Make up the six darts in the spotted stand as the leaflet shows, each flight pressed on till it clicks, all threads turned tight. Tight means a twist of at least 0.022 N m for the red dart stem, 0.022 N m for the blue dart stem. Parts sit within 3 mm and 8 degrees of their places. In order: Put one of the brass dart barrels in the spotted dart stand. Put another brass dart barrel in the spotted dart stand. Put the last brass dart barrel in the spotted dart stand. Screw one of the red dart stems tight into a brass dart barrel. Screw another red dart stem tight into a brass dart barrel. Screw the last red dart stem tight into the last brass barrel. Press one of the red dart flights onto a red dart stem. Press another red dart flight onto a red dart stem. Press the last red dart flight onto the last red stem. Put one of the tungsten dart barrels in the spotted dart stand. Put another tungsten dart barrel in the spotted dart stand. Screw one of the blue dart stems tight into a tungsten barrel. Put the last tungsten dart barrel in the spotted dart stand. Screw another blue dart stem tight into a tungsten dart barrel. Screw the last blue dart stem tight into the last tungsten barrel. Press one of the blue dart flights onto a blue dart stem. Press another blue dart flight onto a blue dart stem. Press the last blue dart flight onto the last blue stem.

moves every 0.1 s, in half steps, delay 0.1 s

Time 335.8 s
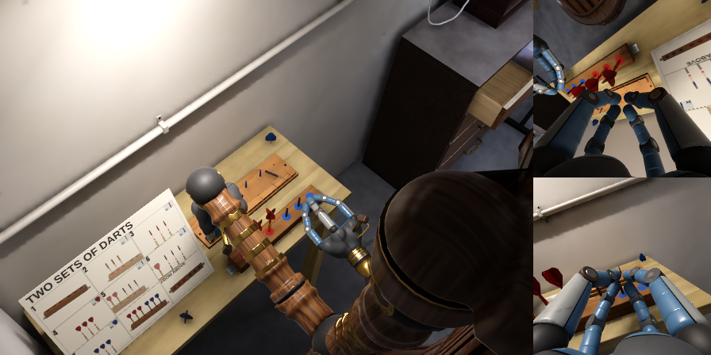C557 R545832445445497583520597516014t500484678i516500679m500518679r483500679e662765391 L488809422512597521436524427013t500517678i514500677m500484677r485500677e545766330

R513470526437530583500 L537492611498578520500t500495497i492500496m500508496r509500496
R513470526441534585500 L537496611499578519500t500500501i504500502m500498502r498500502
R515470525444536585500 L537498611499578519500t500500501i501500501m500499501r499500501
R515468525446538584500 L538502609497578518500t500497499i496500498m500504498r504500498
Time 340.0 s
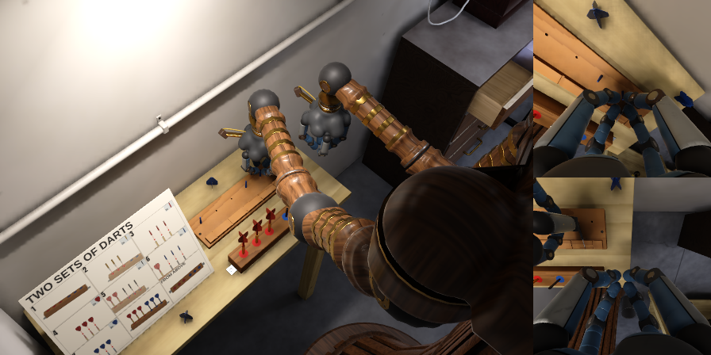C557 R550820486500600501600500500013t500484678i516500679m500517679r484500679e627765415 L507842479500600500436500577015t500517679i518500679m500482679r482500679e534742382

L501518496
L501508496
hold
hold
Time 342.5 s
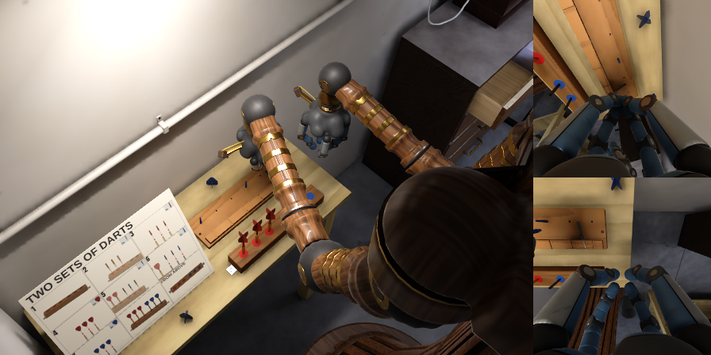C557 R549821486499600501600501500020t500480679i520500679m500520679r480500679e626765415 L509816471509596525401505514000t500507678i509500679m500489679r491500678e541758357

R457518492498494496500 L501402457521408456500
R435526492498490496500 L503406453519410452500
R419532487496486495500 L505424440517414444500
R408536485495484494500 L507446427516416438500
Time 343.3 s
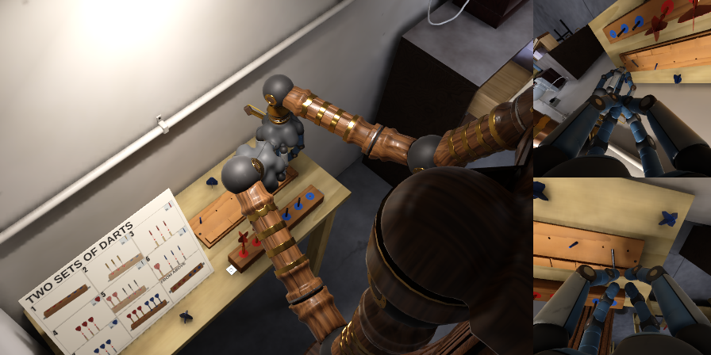C557 R518835482509599495598492519021t500480679i520500679m500520679r480500679e602755432 L511791442524572566486569429000t500507678i509500679m500489679r491500678e552767312

R467530494497494501500 L515506387509438416500e545488365
R485526497 L516514389508440411500
R497516501 L513526397507444405500
R504508498 L513552414507450402500
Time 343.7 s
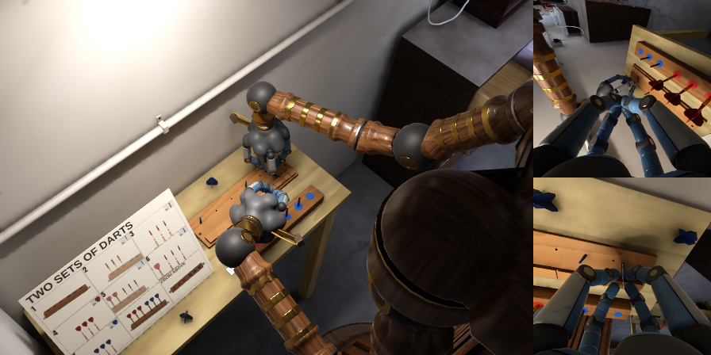C557 R513840481510599494597492522021t500480679i520500679m500520679r480500679e596752435 L514793419530551581560556442000t500507678i509499679m499489679r491499678e564763285

R503502499 L509576431505456399500
L506598446504462396500
L506608456503468397500
L507606461500476402500t499491495m500517490r515499491
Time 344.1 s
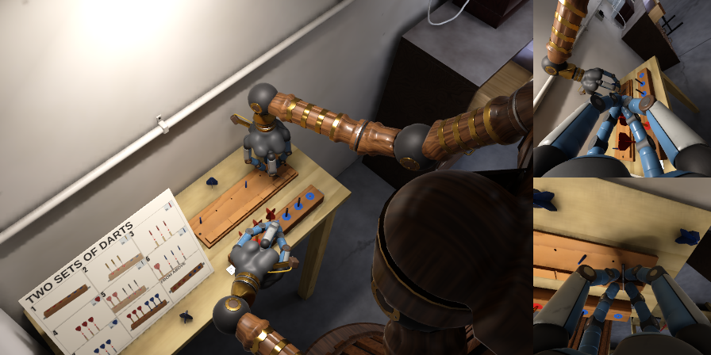C557 R513841481509599494597492521021t500480679i520500679m500520679r480500679e596752435 L516812406534524591594492467000t500507678i509499679m499489679r491499678e571762283

L506596463499484410500
L507582469500490422500
L505568475498496436500
L507546483498498454500
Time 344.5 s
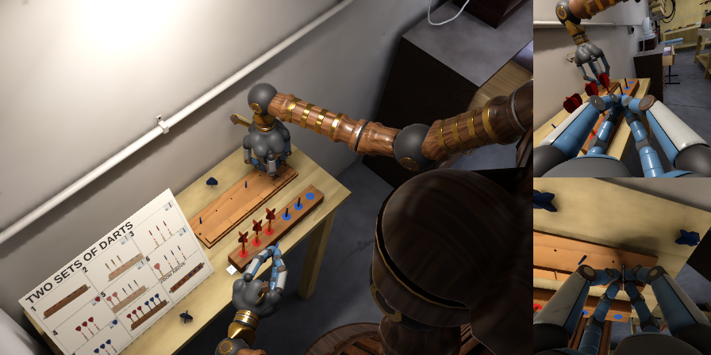C557 R513841481509599494597492521021t500480679i520500679m500520679r480500679e597752435 L516830399534503594574438475000t500507679i509499679m499489679r491500678e565765293

L504526491498500474500
L503512495498502489500
Lt499495497i491497494m500513492r511499493
Lt499495497i491497495
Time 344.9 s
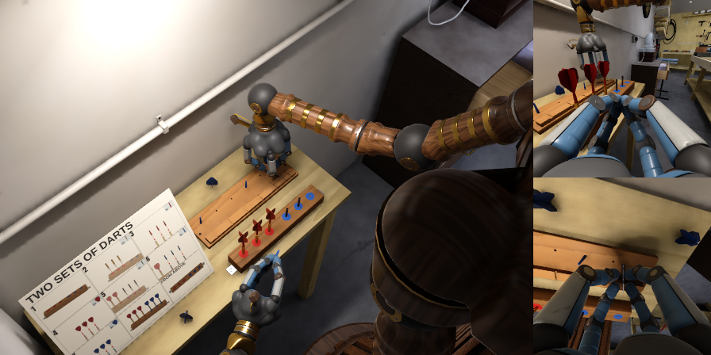C557 R513841481509599494597492521021t500480679i520500679m500520679r480500679e597752435 L516833398535499594566429475000t500508679i509499679m500489679r491500678e562766296

L504500498t499495497
Lt499494497m500514492
hold
hold
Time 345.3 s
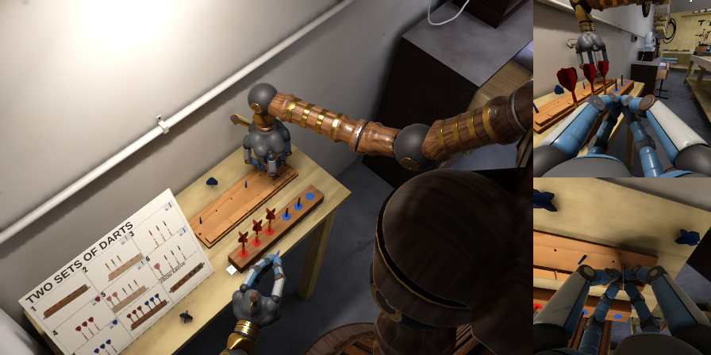C557 R513841481509599494597492521021t500480679i520500679m500520679r480500679e597752435 L517834398535500594566429475000t500508679i510499680m500489679r491500678e562766296

hold
R504498501 L503500502
R503498502
hold
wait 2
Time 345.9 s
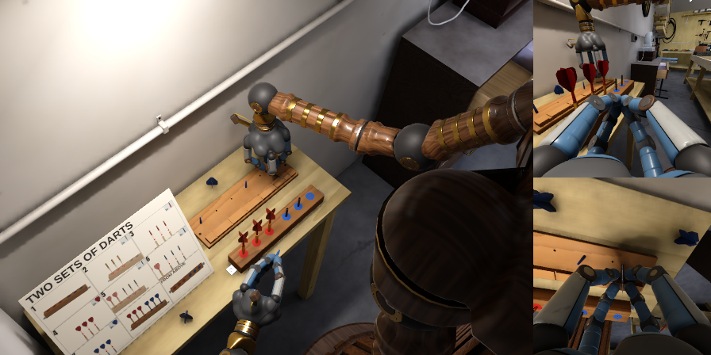C557 R513841482509599494597492521021t500480679i520500679m500520679r480500679e597752435 L517834399535500594566429475000t500508679i510499680m500489679r491500678e562766296

R506508499502498501500
R508520498502496501500
R508526498
R506524499
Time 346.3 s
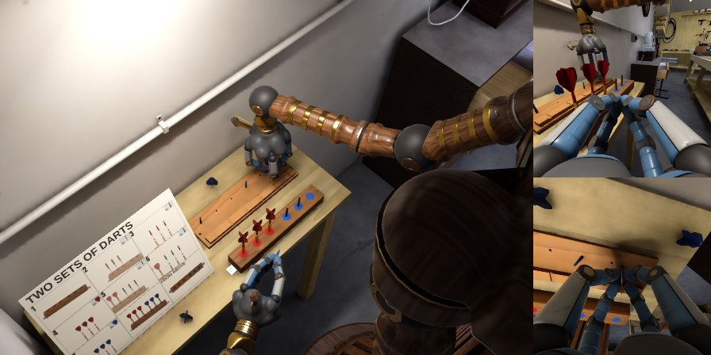C557 R514845482509599495597492523021t500480679i520500679m500520679r480500679e597752435 L517834398535500594566429475000t500508679i510499680m500489679r491500678e562766296

R506520499
R504514498
R504506498
hold
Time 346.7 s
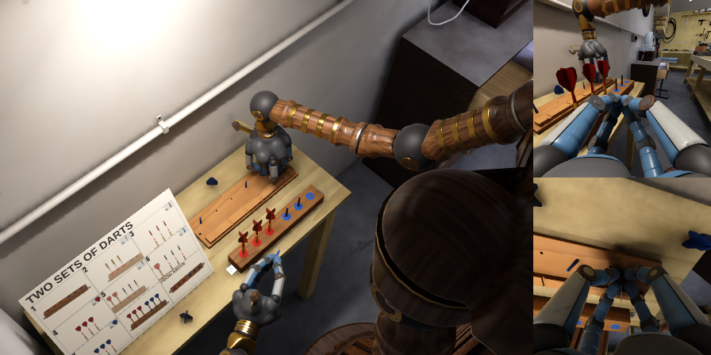C557 R514848482509599495597492523021t500480679i520500679m500520679r480500679e596752435 L517834399535500594566429475000t500508679i510499680m500489679r491500678e562766296

R503498499
hold
Rt500503500i497500500m500497500r503500500
Rt500505500i495500500m500494500r506500500
Rt500505500i495500500
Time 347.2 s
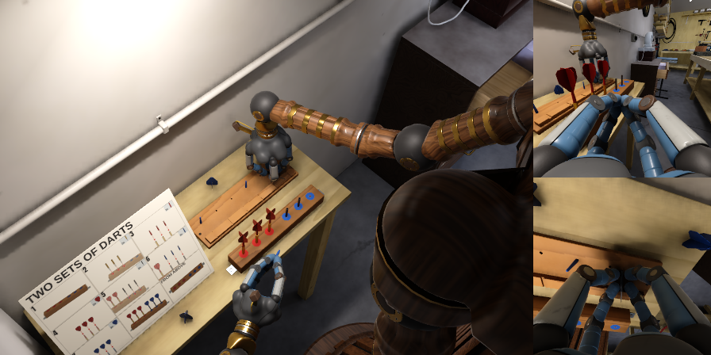C557 R515848482509599495597493523018t500482679i519500679m500519679r481500679e596752435 L517834398535500594566429475000t500508679i510499680m500489679r491500678e562766296

Rt500505500i494500499m500494499r506500499
Rt500505500i494500499m500494499r506500499
Rt500505500i495500500m500494500r506500500
Rt500505500i495500500m500500499r500500499
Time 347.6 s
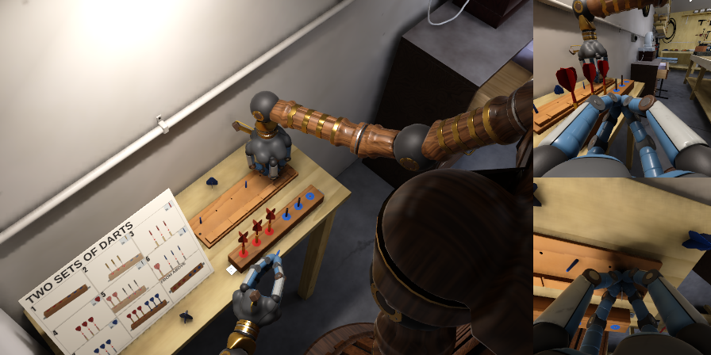C557 R515848482509599495597493523006t500488679i513500679m500513680r487500680e596752435 L517834398535500594566429475000t500508679i510499680m500489679r491500678e562766296

Rt500501499i494500499
Rt500504497i494500496m500493496r507500496 Li490499494m499515491r510499494
Rt500506496i492500494m500488495r512500495
Ri492500495
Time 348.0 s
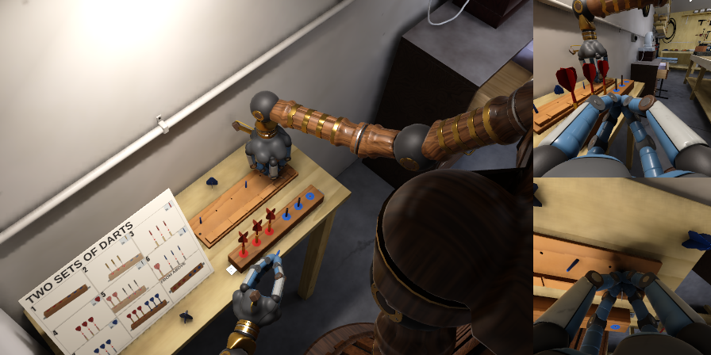C557 R514848482509599495597493523003t500490679i510500679m500512679r487500679e596752435 L517834398535500594566429475000t500508679i510499679m500489679r491500678e562766296

Rt500506497i491500495m500489495r511500495
Rt500507496i489501494m500488494r512500494
Rt500508496i488501493r513500493
Rt500509495i487501492m500487492r514500492
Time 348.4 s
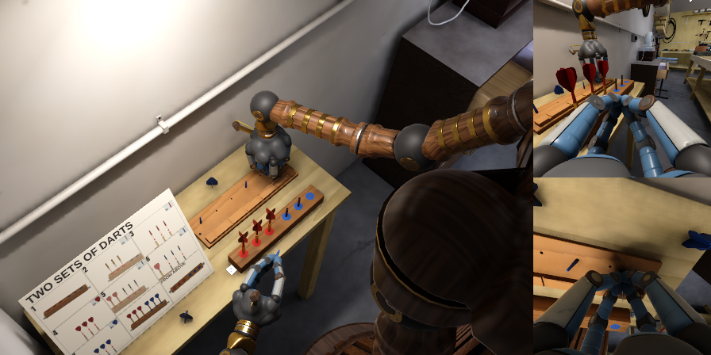C557 R515848482509599495597493523001t500490679i511499679m500510679r489500679e596752435 L517834398535500594566429475000t500508679i509499679m499489679r491500678e562766296

Rt500510494i485501491m500486491r515500491
Rt500511494m500484491r516500491
Ri483501490m500483490r517500490
R503498499t500512493i482501489m500482489r518500489
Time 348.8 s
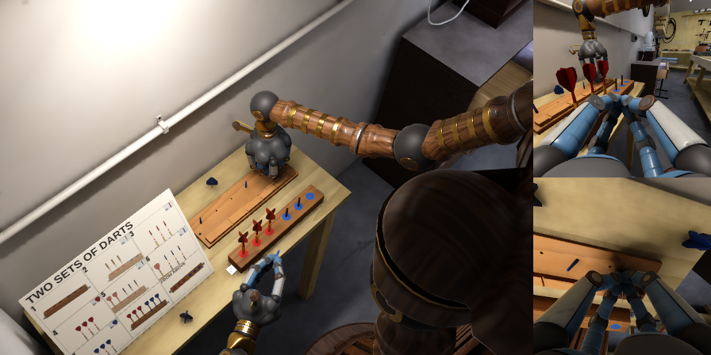C557 R514848482509599495597493523000t500490679i511499679m500510679r489500679e596752435 L517834398535500594566429475000t500508679i509499679m499489679r491500678e562766296

R503494499i481501488r519500488
R503488499
R501484498
R500480500
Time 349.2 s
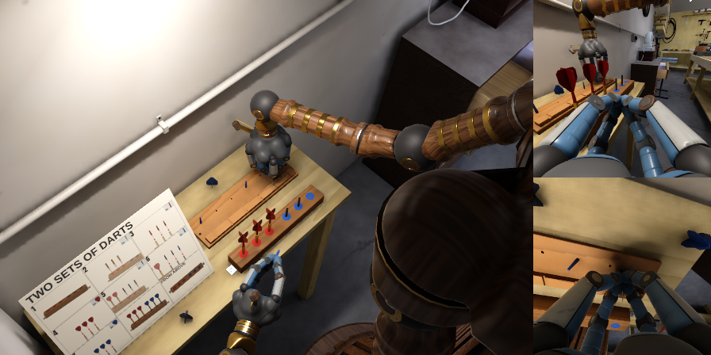C557 R515847482509599495597493523000t500490679i511499679m500510679r489500679e597753434 L517834399535500594566429475000t500508679i509499679m499489679r491500678e562766296

R500478500
R498474499
R498472496
R495476494 Lt499494496i491498495r511499494
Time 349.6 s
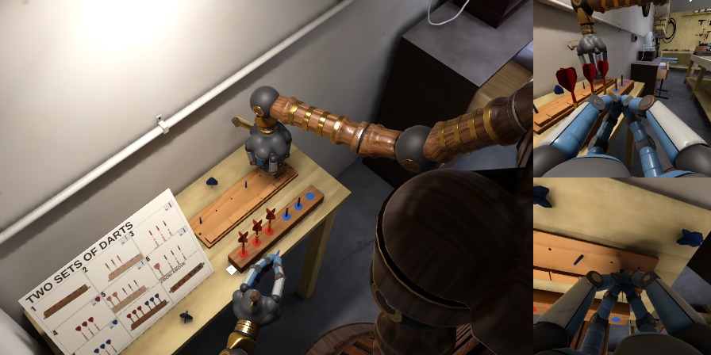C557 R514842481509600495597493523000t500490679i511500679m500510679r489500679e598753434 L517834398535500594566429475000t500508679i509499679m499489679r491500678e562766296

R496482492
R496488495
hold
hold
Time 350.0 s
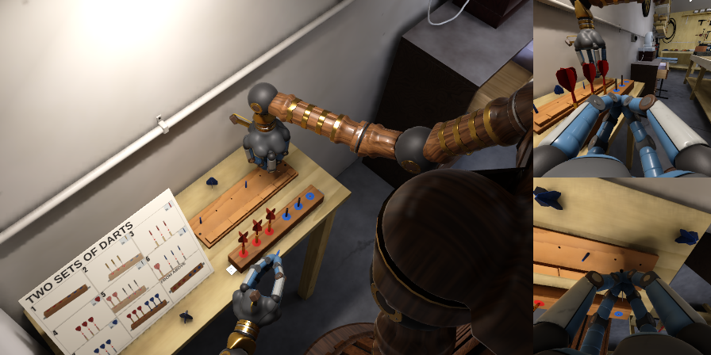C557 R513839480509600495597493523000t500490679i511499679m500510679r489500679e597753434 L517834398535500594566429475000t500508679i509499679m499489679r491500678e562766296

hold
R507492497502502508500
R512486494504502519500
R520478489506504531500e581542461
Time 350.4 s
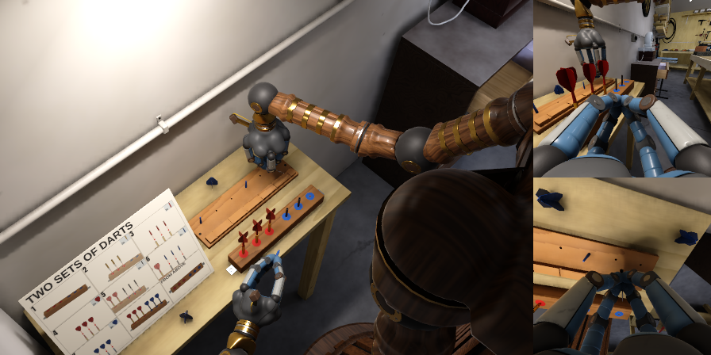C557 R513838480504600496597497522000t500490679i511499679m500510679r490500679e602756431 L517834399535500594566429475000t500508679i509499679m499489679r491500678e562766296

R525470488509506540500e598546446
R529468483511506544500 Lt499494497m500514492
R528470481513504548500 Lt499494497
R527472482515506549500 Lt499494497
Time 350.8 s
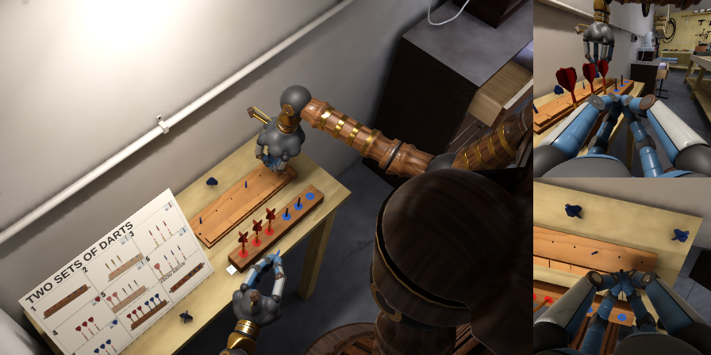C557 R517831477475597504595524520000t500490679i511500679m500510679r490500679e624765414 L517834398535500594566429475000t500508679i510499679m500489679r491500678e562766296

R530476482517506549500 Lt499493496
R534482480522506549500 Lt499493496
R537488475525508549500 Lt499493496
R541494472526510547500 Lt499494496
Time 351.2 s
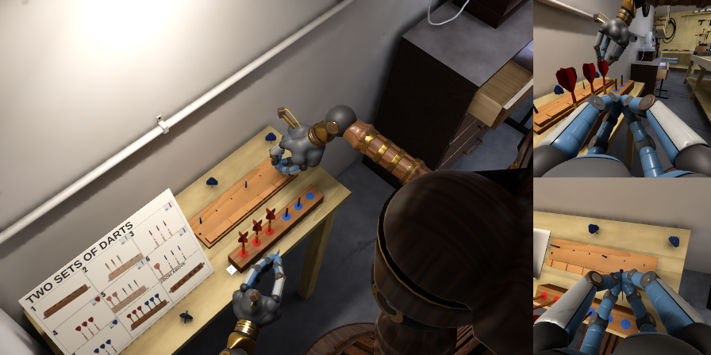C557 R522826473440577520580556522000t500490679i511500679m500510679r490500679e644767390 L517834399535500594566429475000t500508679i510499679m500489679r491500678e562766296

R543498469530512545500 Lt499494496
R545502470532516542500 Lt499494497i492498496r512499493
R543502469531518536500 Lt499494497
R543504469530518533500 Lt499493497
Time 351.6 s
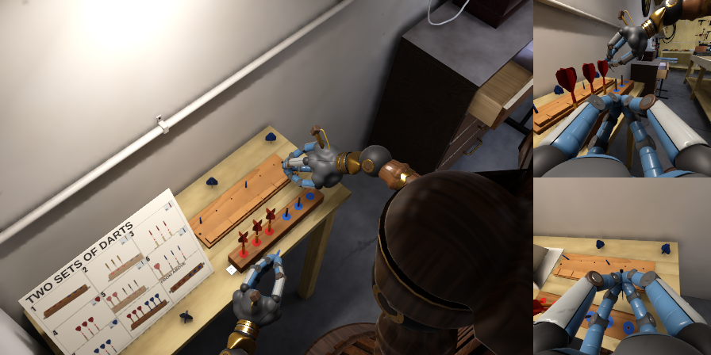C557 R529825468425554539565570528000t500490679i511500679m500510679r490500679e659762371 L517834398535500594566429475000t500508679i510499680m500489679r491500678e562766296

R543506469529520532500 Lt499493497i491498495
R545508470530522531500 Lt499493496i490498494
R546512469531524529500e529492501 Lt499493496m500515491
R546514469534524528500e495498489 Lt499493495
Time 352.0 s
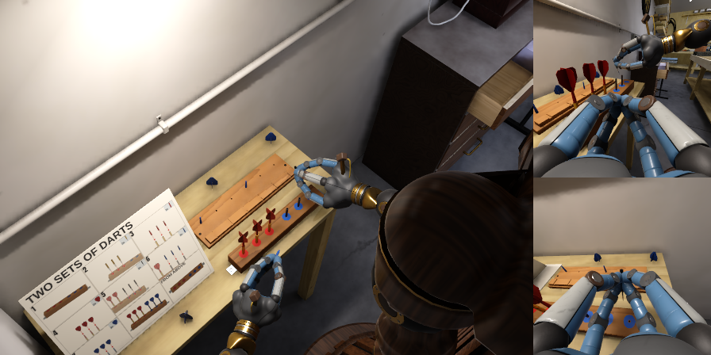C557 R538825462424526559554576536000t500490679i511500679m500510679r490500679e670759369 L517834399535500594566429475000t500508679i510499680m500489679r491500678e562766296

R541516465535522524500e471502485 Lt499493496
R532518468530518516500e461508493 Lt499493496m499515491
R522518479525514510500 Lt499493496
R514520490514508505500 Lt499493496
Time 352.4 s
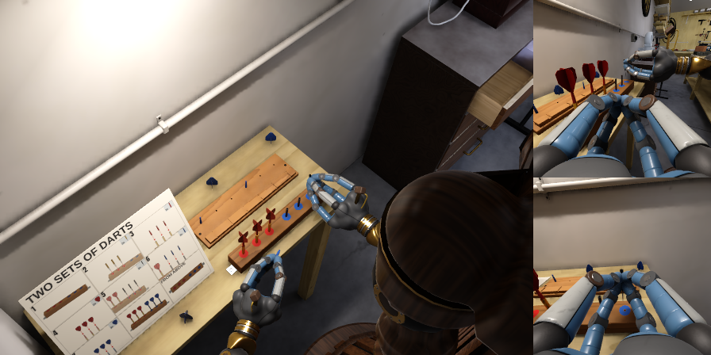C557 R546828456431500573549574546000t500490679i511500679m500510679r490500679e663761368 L517834398535500594566429476000t500508679i510499679m500489679r491500678e562766296

R507520497 Lt499493496
Lt499493496
Lt499493496
Lt499493496
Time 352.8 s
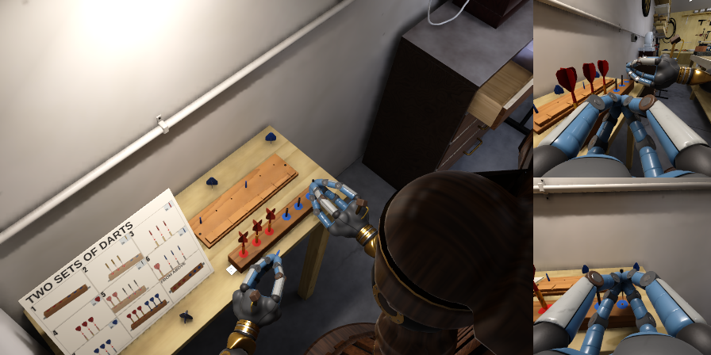C557 R547831455433496574549573548000t500490679i511500679m500510679r490500679e662761369 L517834399535500594566429476000t500508679i510499679m500489679r491500678e562766296

Lt499493496
Lt499493496
Lt499493496
R503502499 Lt499493496
R501506498502500504500 Lt499493496
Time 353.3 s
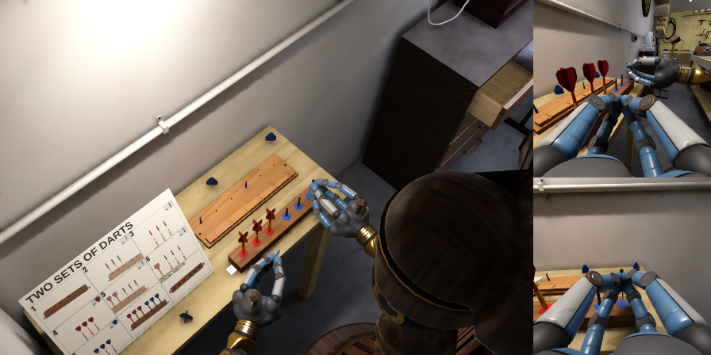C557 R547831455433497574549573547000t500490679i511500679m500510679r490500679e662761369 L517834398535500594566429475000t500508679i510499679m500489679r491500678e562766296

R499510497504500508500 Lt499493496
R499510497505500506500 Lt499493496
R500506500504500505500 Lt499493496
Lt499493496
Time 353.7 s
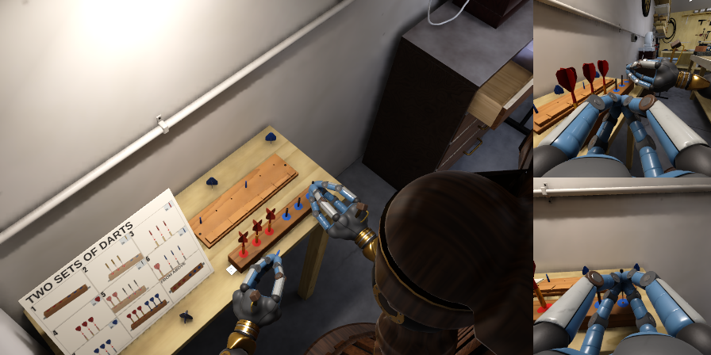C557 R546833455433491574546574550000t500490679i511500679m500510679r490500679e658763373 L517834399535500594566429476000t500508679i510499679m500489679r491500678e562766296

Lt499493496
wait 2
R501500498
hold
R502502501
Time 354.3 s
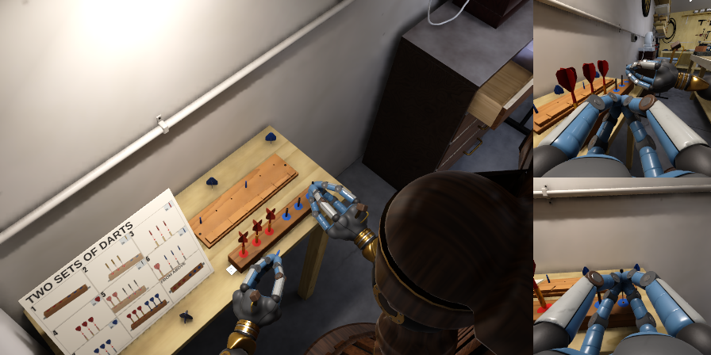C557 R546833455433491574545574550000t500490679i511500679m500510679r490500679e658763374 L517834398535500594566429475000t500508679i510499679m500489679r491500678e562766296

R502504501
R503504499
R503504499
R501506498
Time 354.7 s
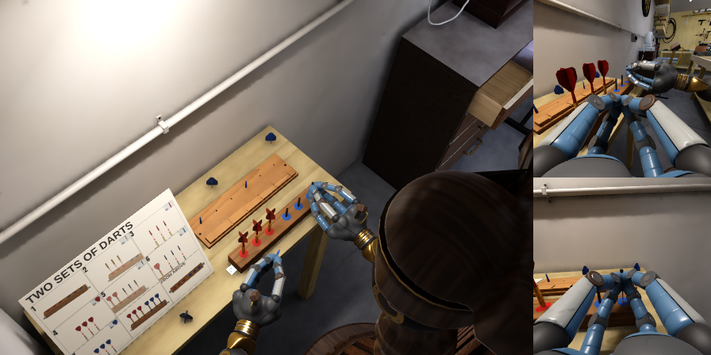C557 R546834455433491574545574550000t500490679i511500679m500510679r490500679e657763374 L517834398535500594566429475000t500508679i510499679m500489679r491500678e562766296

R501506498
hold
hold
hold
R503504499
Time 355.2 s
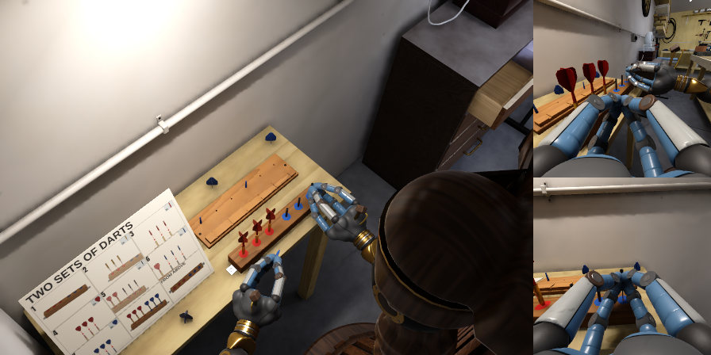C557 R546835455433491574545574550000t500490679i511500679m500510679r490500679e657764375 L517834398535500594566429475000t500508679i510499679m500489679r491500678e562766296

R504510501
R504512501
R502512501
R500508500
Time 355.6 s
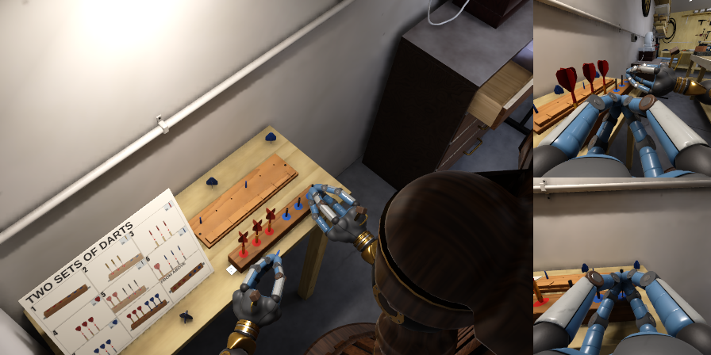C557 R547838455433491574545574550000t500490679i511500679m500510679r490500679e655764377 L517834399535500594566429475000t500508679i510499679m500489679r491500678e562766296

R501504498
hold
hold
hold
Rt500510494i483500490m500484490r517500490
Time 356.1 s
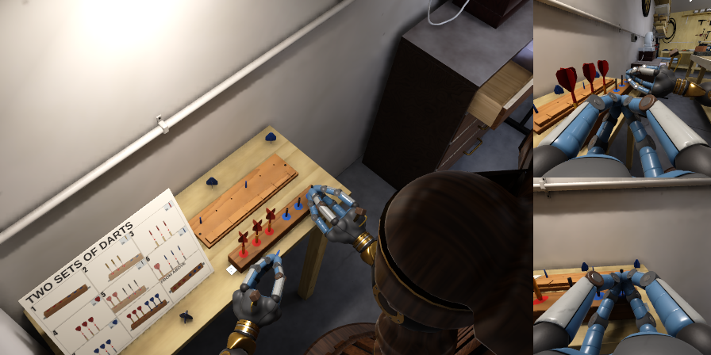C557 R546838455433491574545574550000t500490679i511500679m500510679r490500679e655764377 L517834398535500594566429475000t500508679i510499679m500489679r491500678e562766296

Rt500504496i492500494m500492494r508500494
R503498499t500496499i502500498m500503499r498500499
Rt500494500i505501499m500506500r494500500
Rt500495501i505501501
Ri503501501m500505501
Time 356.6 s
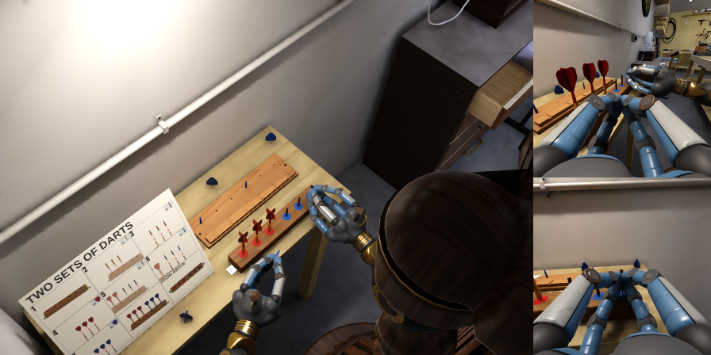C557 R546838455433491574545574550008t500485678i514500678m501513678r486500678e655764377 L517834398535500594566429475000t500508679i510499679m500489679r491500678e562766296

R502498501
R502496501m499504502r497500501
R502496501m499504502
Rm499504502r499500501
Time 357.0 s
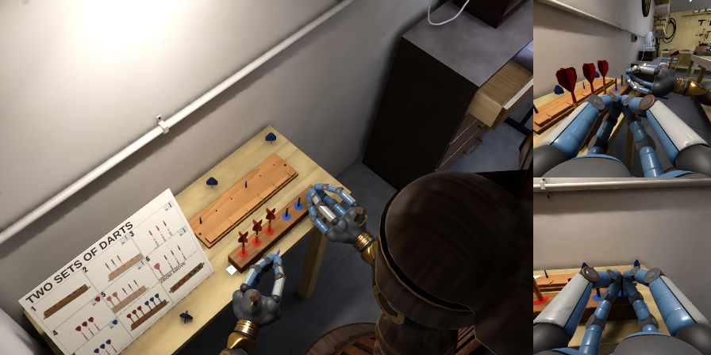C557 R547838455433491574546574550012t500484679i516500679m501515678r484500679e655764377 L517834398535500594566429475000t500508679i510499679m500489679r491500678e562766296

hold
Rm499503501r501500500
hold
R506498495m498503501 L503492502496500502500
R515496486 L503480507487500505500
R521494483497498498500 L505464511478500507500
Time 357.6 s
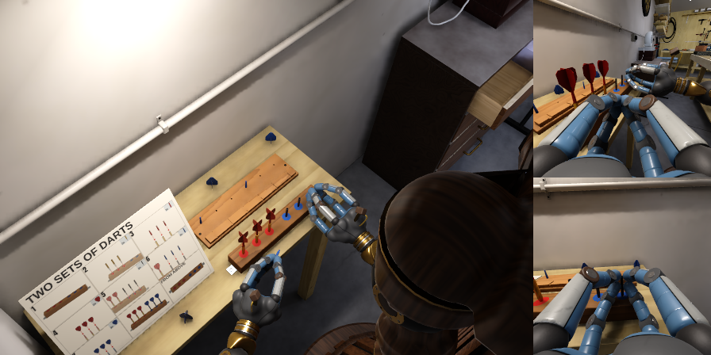C557 R547837454433491574546574550014t500484679i516500679m499518679r483500679e657764375 L517833399535503594567429477000t500508679i510499679m500489679r491500678e564765293

R523490492493496493500m501499500 L508452513472500509500
R522486500489496488500m501498499 L509444516466500513500t499492496m500516491r512498493e528480434
R518486513484494481500 L508440520464500514500t499491495i488498493m500517490r514498492
R512488528478490475500e561478479 L506440526461500514500t499491494i487498492r514498491
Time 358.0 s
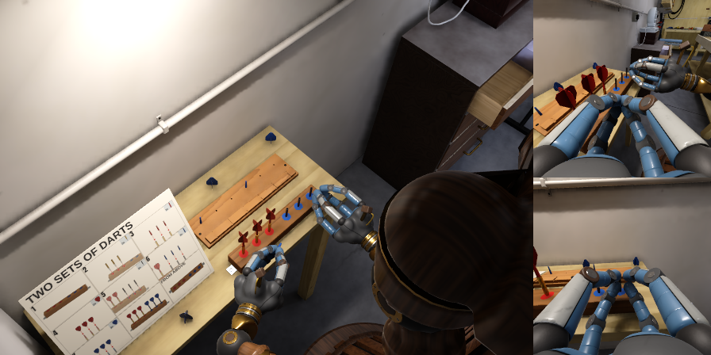C557 R551835453431501573550574546014t500484679i516500679m500517679r484500679e666760368 L518823402534528590573432493000t500508679i510499679m500489679r491499678e570761280

R509490543473488469500e558480494 L507442532458498515500t499491495i487497493
R506490548471486468500e541484494 L508446537458498515500t499491495r514499491e477498487
R504490544473486469500 L510460546460500516500t499491494i486498492
R503490541473486469500 L511472551460500516500t499491495
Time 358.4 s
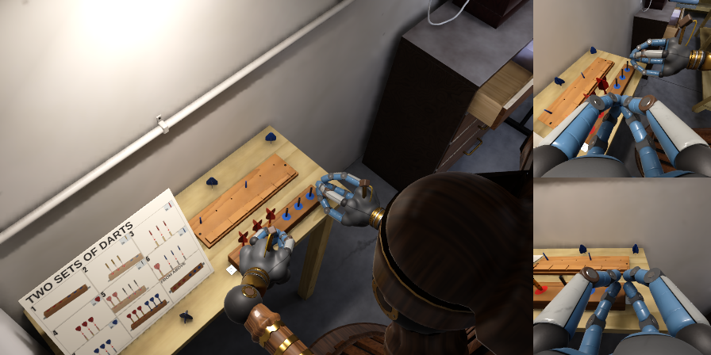C557 R553834462428531563562569537014t500484679i516500679m500517679r484500679e674757366 L520813409529558577580442513000t500507679i510499680m500489679r492499678e566761278

R503490541473486469500 L511478551459500513500t499491495
R505492542473486469500 L515486556458500515500
R505492545470486469500 L516494565457500516500
R506492548468486468500 L517498567455500515500
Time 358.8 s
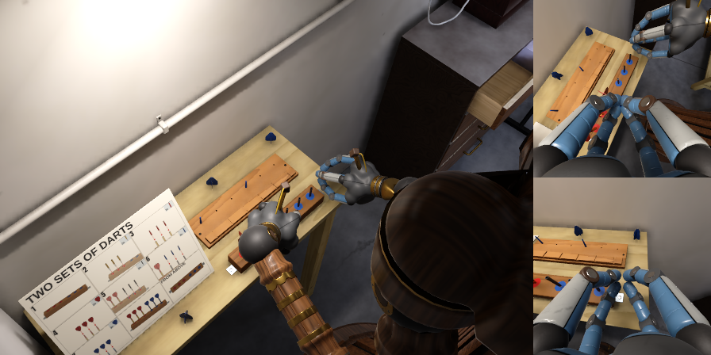C557 R554833471433558546573561531014t500484679i516500679m500517679r484500679e667759367 L522810420520581555586459529000t500507679i510499680m500489679r492499678e558766295

R505492549470484467500 L518508566455500515500
R504492551468484466500 L517522560455500515500
R502492550466484464500 L516530555453500516500
R502492550466482464500 L512530545458500515500
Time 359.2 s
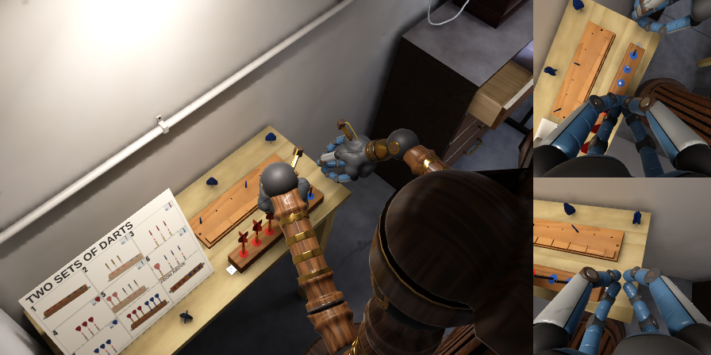C557 R555832481446581523583549527014t500484679i516500679m500517679r484500679e654766384 L525814433510596526590480539000t500507679i510499680m500489679r492499678e552767323

R499492550466482464500 L510530534468500512500
R499492550466482464500 L510530524472502509500
R500492549466482464500 L507524515481502506500
R499492548468482466500 L502518504493500503500
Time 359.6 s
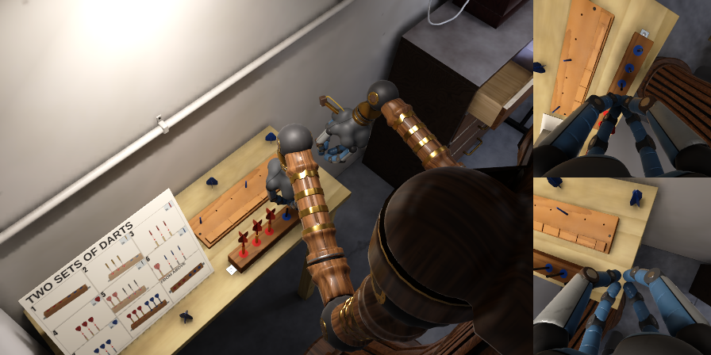C557 R557832491466594495590534528014t500484679i516500679m500517679r484500679e634767409 L527820440501600501591499541000t500507679i510499680m500489679r492499678e550764339

R497492547467484467500 L502516497499500502500
R498492542468484468500 L501508496
R499494540473484472500
R498496530480488479500 Lt499491494m499518489r513498492
